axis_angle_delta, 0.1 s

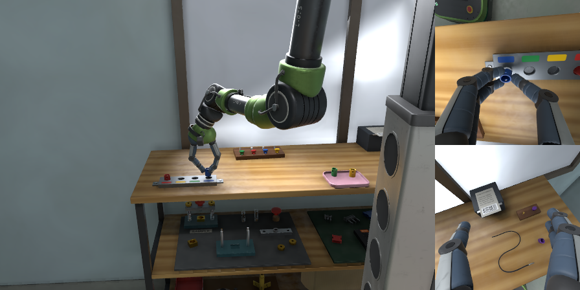R 606 -174 203, 71 -6 -71, -9 -100 0, 126, tips 0 -75 146, 12 74 147, -12 74 147. L 374 520 49, -3 -10 -99, -6 99 -10, 10, tips 0 14 146, 12 -13 147, -12 -12 147. Base. Camera -615 285 494, 92 18 -34, 18 -98 -3

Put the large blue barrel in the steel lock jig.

right position: 0.0 0.0 0.0
left position: 0.0 0.0 -0.2; rotation: 0.92 -0.33 0.21 0.3; gripper: 0.0; thumb: 0.0 -0.3 -0.1; index: 0.0 0.3 -0.1; middle: 0.0 0.2 -0.1
base: 0.0 0.0 0.0
